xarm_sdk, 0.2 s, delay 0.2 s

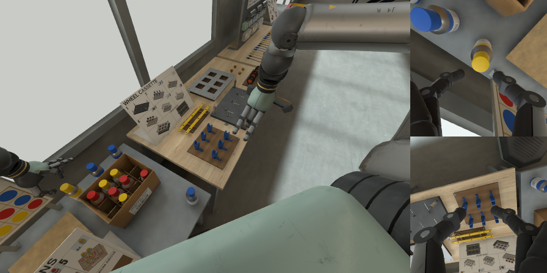R 443 -337 375, 0 0 -100, -50 87 0, 37, tips 0 -28 145, 23 102 129, 0 26 147, -23 100 132. L 550 469 186, 8 -3 -100, -94 33 -8, 42, tips 0 31 145, 23 -103 129, 0 -29 146, -23 -103 129. Base. Camera 125 -25 804, 57 -21 -79, -34 -94 0
right.set_servo_cartesian([443.4, -337.3, 375.3, 179.9, 0.1, -150.0])
right.set_gripper_position(248)
right.move_thumb(0.0, -28.4, 145.1)
right.move_index(23.0, 102.3, 129.2)
right.move_middle(0.0, 26.1, 146.5)
right.move_ring(-23.0, 99.9, 131.6)
left.set_servo_cartesian([550.2, 468.6, 185.9, -175.3, -0.3, -109.6])
left.set_gripper_position(285)
left.move_thumb(0.0, 31.1, 144.9)
left.move_index(23.0, -102.6, 129.3)
left.move_middle(0.0, -28.8, 146.2)
left.move_ring(-23.0, -102.6, 129.3)
base.move(0.0, 0.0, 0.0)

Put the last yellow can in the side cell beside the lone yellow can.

right.set_servo_cartesian([443.4, -337.1, 375.3, 179.9, 0.0, -150.0])
right.move_thumb(0.0, -28.1, 145.1)
right.move_index(23.0, 102.7, 128.7)
right.move_middle(0.0, 26.5, 146.4)
right.move_ring(-23.0, 103.3, 128.2)
left.set_servo_cartesian([549.3, 468.5, 146.2, -175.3, -0.2, -109.6])
left.set_gripper_position(294)
left.move_thumb(0.0, 31.5, 145.2)
left.move_index(23.0, -103.7, 127.9)
left.move_middle(0.0, -29.9, 146.6)
left.move_ring(-23.0, -103.2, 127.9)
base.move(0.1, 0.0, 0.0)
